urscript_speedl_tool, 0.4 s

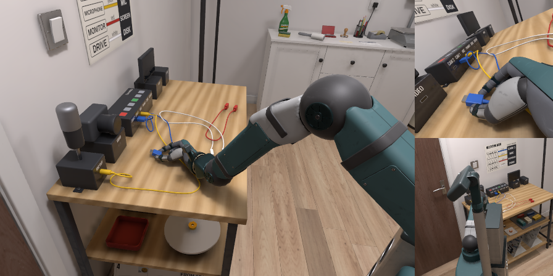R -124 513 673, -92 36 16, 16 -2 99, 8, tips 16 31 124, 15 63 126, 6 44 68. Base. Camera 525, 3 55 83, 100 -5 0

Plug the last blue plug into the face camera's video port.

speedl(in_tool([0.093, -0.005, -0.020, 0.03, 0.01, -0.01]), a=5)
rq_move(255)
set_thumb([0.000, 0.017, -0.005])
set_index([0.003, -0.022, -0.008])
set_middle([-0.001, 0.000, -0.006])
set_base([0.000, 0.000, 0.000])
